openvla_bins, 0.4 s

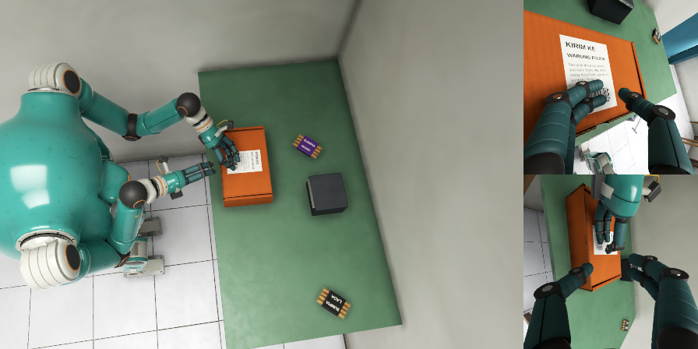R -171 -5 1212, 71 -24 66, 58 -32 -74, 50, tips 0 -34 146, 12 33 147, -12 33 146. L -94 -39 1303, 53 72 45, -13 59 -80, 18, tips 0 19 146, 12 -18 146, -12 -13 145. Base. Camera 2116, 5 -34 -94

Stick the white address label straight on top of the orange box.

128 128 128 128 128 128 100 128 128 128 128 128 128 128 128 128 125 108 103 128 128 128 71 128 136 128 128 119 128 128 118 128 128 128 128
